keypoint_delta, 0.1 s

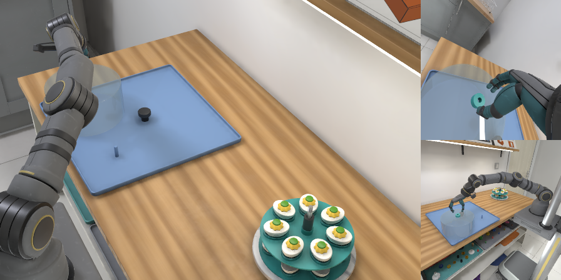R -356 865 1339, 0 100 0, 9 0 100, 42, tips 12 12 104, 20 67 105, 6 67 105. Base. Camera 1021, 0 64 77, 100 0 0

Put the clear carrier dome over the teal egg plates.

R499506501500500495501500504t500500500i500500500m500501500
